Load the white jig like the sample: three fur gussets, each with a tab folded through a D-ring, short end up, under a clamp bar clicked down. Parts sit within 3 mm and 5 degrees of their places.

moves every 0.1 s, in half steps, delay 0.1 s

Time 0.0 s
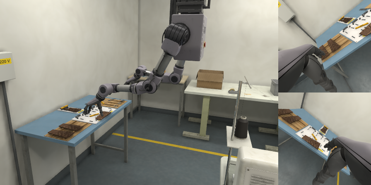C516 R481631709500600500407500536096t515488623i526605624m505606625r484606622l460602603e573589660 L422644602500600500593500464096t515512623i526395624m505394625r484394622l460398603e519581568

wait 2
Lr501511501l500502501
Lr504542494l505524507
Lr505563467l511553495
Lr503551447l512560467
Lr501523457l507539453
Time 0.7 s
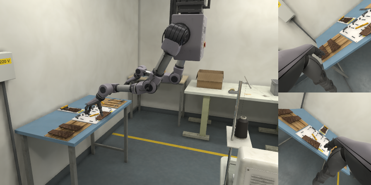C516 R481631709500600500407500536096t515488623i526605624m505606625r484606622l460602603e573589660 L422644602500600500593500464096t515512623i526395624m505394625r488437614l466425610e519581568

Lr500504479l502511465
Lr500501493l499499485
Lr500500495l500499494
R500488500501500502500 L500494491500502500500t500497501i500503501m500504500r500499496
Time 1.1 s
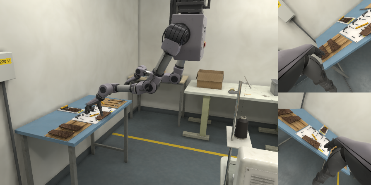C516 R481631709500600500407500536096t515488623i526605624m505606625r484606622l460602603e573589660 L422644602500600500593500464096t515512623i526395624m505394625r489461570l473463563e519581568

R499470498503500505500 L498482474500506500500t500495501i500505501m500505500
R498450496502500508500 L496470453500508500500m500505500
R497430495504500512500 L493458436500512500500t500496501i500504500m500504500
R495412496506500515500 L492448425500516500500t500493501i500502500
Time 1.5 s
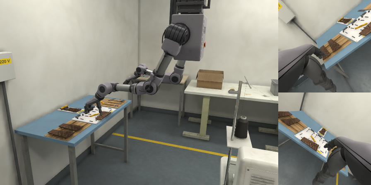C516 R480624708496600501407496536096t515488623i526605624m505606625r484606622l460602603e574589660 L421641597500600500592500461094t515508624i525399626m505398625r489460566l473463560e520583564

R495402494506500515500 L491442414500516500500t500482502i500507501m500508500r500500497l500500498
R495400494506500515500 L492442412499516498500t500497500i500502500m500502500r500500499l500500499
R495400494507500517500 L491442414499518498500t500505499i500499500m500499500r500500501l500500501
R495398496507500517500 L490440413502518499500r500500502l500500501
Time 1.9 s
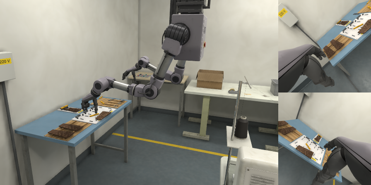C516 R479604707485599506408484535096t515488623i526605624m505606625r484606622l460602603e575589661 L419629579500600500587500450076t515496626i525405626m505405625r489460564l473463558e518586550

R495400496507500517500 L490440413502516499500
R493398495505500518500 L491440410499516498500
R493400495505500518500 L492442412499518498500
R495400494507500517500 L491440410500518500500
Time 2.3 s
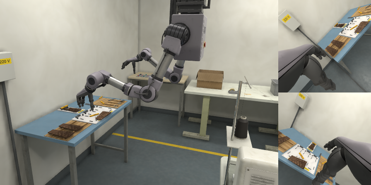C516 R477581707472595511411470534096t515488623i526605624m505606625r484606622l460602603e572588664 L418615560500600500579500439089t515505624i525401626m505401625r489460566l473463560e513584528

R495404494506500515500 L489442411500516500500
R495414496505500513500 L490440413502516499500
R496428497506500511500 L490438413502518499500
R498450496505500509500 L492442412499518498500
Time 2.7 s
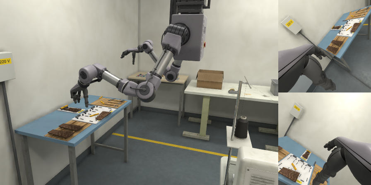C516 R476560706461591515415458533096t515488623i526605624m505606625r484606622l460602603e565585667 L416602540500600500570500429089t515505624i525401626m505401625r489460566l473463560e508574503

R497464499 L491440410500516500500
R499480498502500504500 L492440412502516499500
L492440412502518499500
R500500500 L491442414502518499500
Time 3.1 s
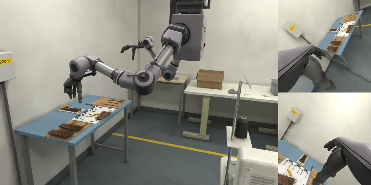C516 R475551705456588517418453532096t515488623i526605624m505606625r484606622l460602603e561584668 L414589521500600500560500420089t515505624i525401626m505401625r489460566l473463560e504556482

L490440413500516500500
L490442413500516500500
L492444416499516498500
L494448424499516498500
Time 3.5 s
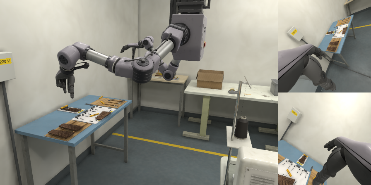C516 R475551705456588517418453532096t515488623i526605624m505606625r484606622l460602603e561584668 L412576502500600500549500413089t515505624i525401626m505401625r489460566l473463560e501541473

L495458439500512500500
L496470454500508500500
L497480468499506498500
L498490483499504498500
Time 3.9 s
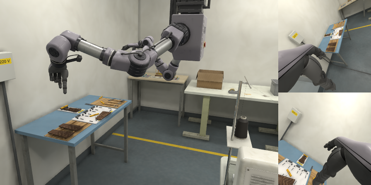C516 R475551705456588517418453532096t515488623i526605624m505606625r484606622l460602603e561584668 L411566488500600500541501409089t515505624i525402626m505401625r489460566l473463560e496535474

L499496494
hold
hold
hold
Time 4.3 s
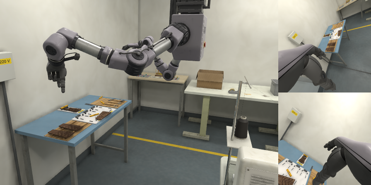C516 R475551705456588517418453532096t515488623i526605624m505606625r484606622l460602603e561584668 L411565485500600500539500408089t515505624i525402626m505401625r489460566l473463560e494534476

B500501497
B502504488
B504507477
B506510465
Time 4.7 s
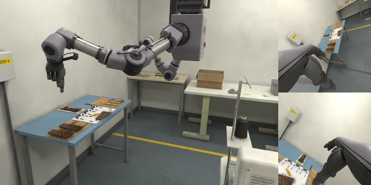C516 R477551707457588518418453533096t515488623i526605624m505606625r484606622l460602603e562584668 L408565488500600500537500407089t515505624i525402626m505401625r489460566l473463560e492534476

B507513455
B509516446
L500500500 B510519438
B511521431
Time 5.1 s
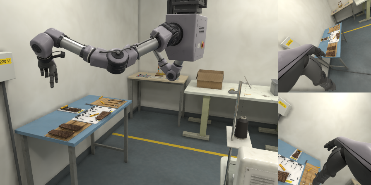C516 R490551716460588524424453545096t515488623i526605624m505606625r484606622l460602603e568584665 L390565510501600500523500403089t515505624i525402626m505401625r489460566l473463560e474534485

B512522426
B513522425
B513522423
B513523422
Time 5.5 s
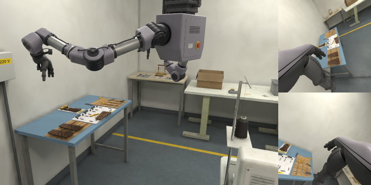C516 R513551725466588533436453561096t515488623i526605624m505606625r484606622l460602603e577584659 L368565547501600500501500400089t515505624i525402626m505401625r489460566l473463560e445534503

B513522426
B512521431
R500500500500500500500 B511519435
B509517443
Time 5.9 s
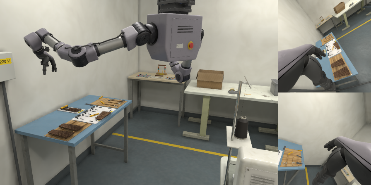C516 R534551729473588539450453572096t515488623i526605624m505606625r484606622l460602603e584584650 L357565583501600500481500402089t515505624i525402626m505401625r489460566l473463560e421534528

B508514452
B506511462
B504508473
B502505484
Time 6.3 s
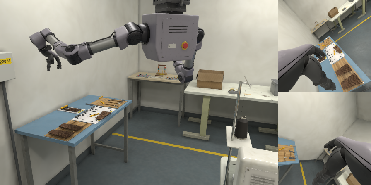C516 R551551729479588543462453579096t515488623i526605624m505606625r484606622l460602603e588584643 L353565614500600499465500406089t515505624i525402626m505401625r489460566l473463560e408534548

hold
hold
B500500500
R500502500 L500502500
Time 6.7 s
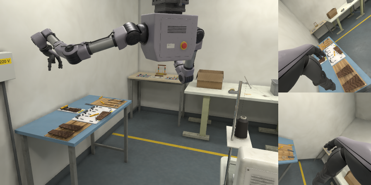C516 R553551729480588543463453580096t515488623i526605624m505606625r484606622l460602603e589584642 L353565617500600500464500407089t515505624i525402626m505401625r489460566l473463560e406534552

R500506500e500508500 L500506500e500508500
R500514500e500514500 L500514500e501516502
R500520500e501522502 L500520500e499522503
R500526500e500528500 L500526500e500528500
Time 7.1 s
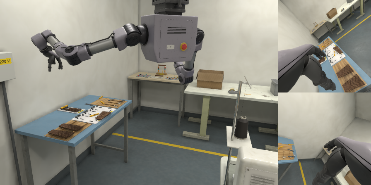C516 R553553729480588543463453580096t515488623i526605624m505606625r484606622l460602603e589585642 L353567617500600500464500407089t515505624i525402626m505401625r489460566l473463560e406536552

R500534500e500534500 L500532500e500534500
R500538500e500538500 L500538500e500538500
R500544500e501542497 L500544500e500542500
R500548500e503544494 L500550500e500544500
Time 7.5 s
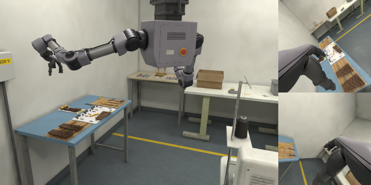C516 R553561729481588543463453580096t515488623i526605624m505606625r484606622l460602603e589592642 L353575617500600500464500407089t515505624i525402626m505401625r489460566l473463560e406543552

R500550500e503544494 L500550500e500544500
R500544500e501542497 L500544500e500542500
R500544500e501542497 L500544500e500542500
R500538500e501540502 L500538500e500540500
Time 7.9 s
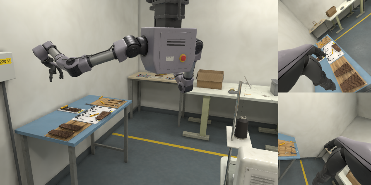C516 R553572729481588543463453580096t515488623i526605624m505606625r484606622l460602603e589602641 L353586617500600500464500407089t515505624i525402626m505401625r489460566l473463560e406552552

R500540500e500542500 L500540500e500542500
R500542500e500542500 L500542500e500542500
R500540500e501540502 L500540500e500540500
R500540500e500540500 L500540500e500540500
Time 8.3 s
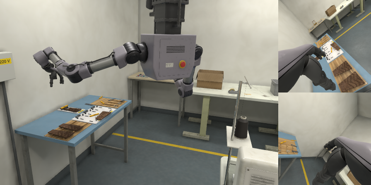C516 R553581729481588543463453580096t515488623i526605624m505606625r484606622l460602603e589611641 L353595617500600500464500407089t515505624i525402626m505401625r489460566l473463560e406562552

R500538500e500540500 L500538500e500540500
R500536500e499538503 L500536500e500540500
R500540500e500542500 L500540500e501542502
R500542500e500542500 L500542500e500542500
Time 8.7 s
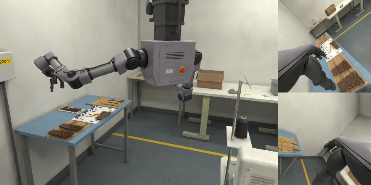C516 R553590729480588543463453580096t515488623i526605624m505606625r484606622l460602603e589620641 L353603617500600500464500407089t515505624i525402626m505401625r489460566l473463560e406570552

R500544500e502542499 L500544500e500544500
R500542500e500542500 L500542500e500542500
R500540500e500542500 L500540500e500542500
R500542500e500542500 L500542500e500542500
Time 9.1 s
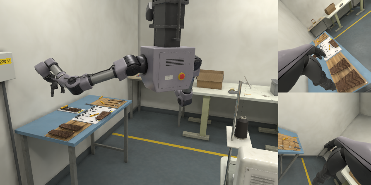C516 R553599729481588543463453580096t515488623i526605624m505606625r484606622l460602603e589629641 L353613617500600500464500407089t515505624i525402626m505401625r489460566l473463560e406580552

R500540500e500540500 L500540500e500542500
R500542500e500542500 L500542500e500542500
R500542500e500540500 L500542500e500542500
R500540500e500540500 L500540500e500540500
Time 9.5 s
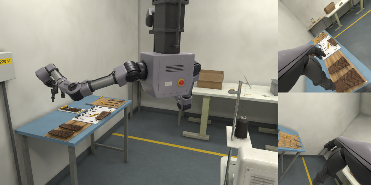C516 R553607729481588543463453580096t515488623i526605624m505606625r484606622l460602603e589638641 L353621617500600500464500407089t515505624i525402626m505401625r489460566l473463560e406589552

R500538500e500540500 L500538500e500540500
R500540500e500540500 L500540500e500540500
R500542500e500542500 L500542500e500542500
R500542500e500542500 L500542500e500542500
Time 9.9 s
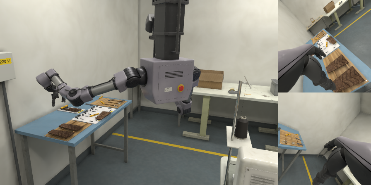C516 R553617729481588543463453580096t515488623i526605624m505606625r484606622l460602603e589647641 L353631617500600500464500407089t515505624i525402626m505401625r489460566l473463560e406598552

R500540500e500542500 L500540500e500542500
R500542500e500542500 L500542500e500542500
R500540500e500542500 L500540500e500542500
R500544500e500542500 L500544500e500542500
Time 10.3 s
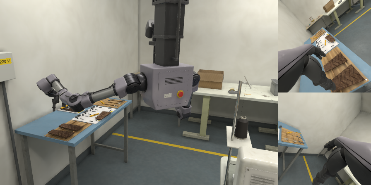C516 R553626729481588543463453580096t515488623i526605624m505606625r484606622l460602603e589657641 L353640617500600500464500407089t515505624i525402626m505401625r489460566l473463560e406607552

R500540500e500540500 L500540500e500540500
R500540500e500540500 L500540500e500540500
R500538500e500540500 L500538500e500540500
R500542500e500542500 L500542500e500542500
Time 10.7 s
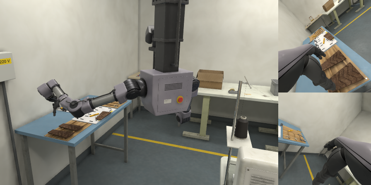C516 R553635729481588543463453580096t515488623i526605624m505606625r484606622l460602603e589666641 L353649617500600500464500407089t515505624i525402626m505401625r489460566l473463560e406616552

R500540500e500542500 L500540500e500542500
R500542500e500542500 L500542500e500542500
R500538500e500540500 L500538500e500540500
R500536500e499540503 L500538500e500540500
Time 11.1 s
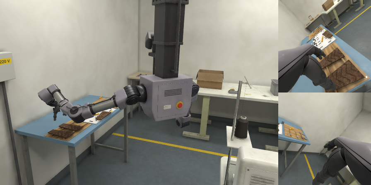C516 R553644729481588543463453580096t515488623i526605624m505606625r484606622l460602603e589675641 L353658617500600500464500407089t515505624i525402626m505401625r489460566l473463560e406625552

R500530500e497536508 L500530500e498538501
R500522500e497528508 L500522500e498530501
R500516500e499518503 L500516500e500520500
R500510500e500510500 L500510500e500510500
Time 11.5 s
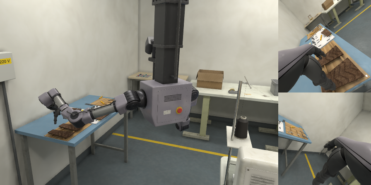C516 R553650729481588543463453580096t515488623i526605624m505606625r484606622l460602603e589682642 L353664617500600500463500407089t515505624i525402626m505401625r489460566l473463560e406633552

hold
hold
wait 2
R500504500 L500504500
R500514500e501514497 L500514500e501514502
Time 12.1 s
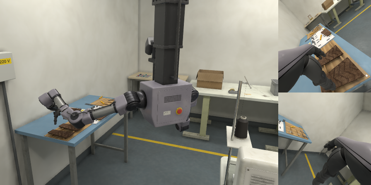C516 R553651729481588543463453580096t515488623i526605624m505606625r484606622l460602603e589684642 L353665617500600500464500407089t515505624i525402626m505401625r489460566l473463560e406634552

R500530500e500530500 L500530500e500530500
R500544500e499542498 L502542499e500542500
R500544500e500544500 L502544499e500544500
R500536500e499538503 L500536500e500538500
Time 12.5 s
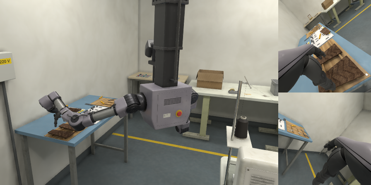C516 R553656729481588543463453580096t515488623i526605624m505606625r484606622l460602603e589689642 L353669617500600500463500407089t515505624i525402626m505401625r489460566l473463560e406640552

R500518500e499522503 L498520501e499522503
hold
L500500500
hold
